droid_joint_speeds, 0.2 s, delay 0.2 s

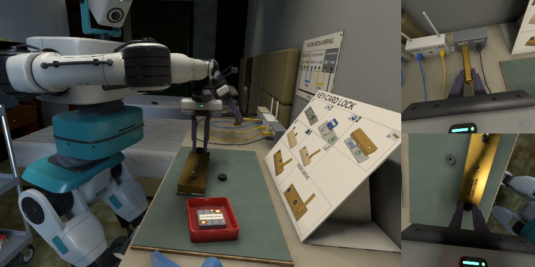R joints 95 -2 -92 92 -85 88 163, 360 90 58, 0 0 -100, -94 -34 0, 25. L joints 108 92 -104 135 -117 75 61, 435 401 104, 55 14 -82, 26 -97 0, 21. Torso joints 236. Base. Camera 609 -606 344, -32 90 -30, 94 35 4

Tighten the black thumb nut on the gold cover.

[0.00, 0.00, 0.00, 0.00, 0.00, 0.00, 0.00, 0.69, 0.00, 0.00, 0.00, 0.00, 0.00, 0.00, 0.00, 0.91, 0.000, 0.000, 0.000, 0.00]
